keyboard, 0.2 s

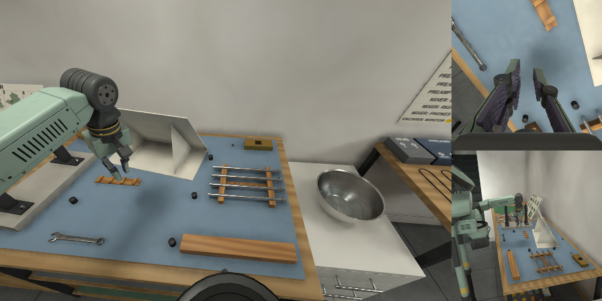R -310 374 342, -18 98 3, 61 9 79, 18. Base. Camera 558, 0 66 75, 100 0 0

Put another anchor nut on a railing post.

> d19 f1 s5 l1 z6
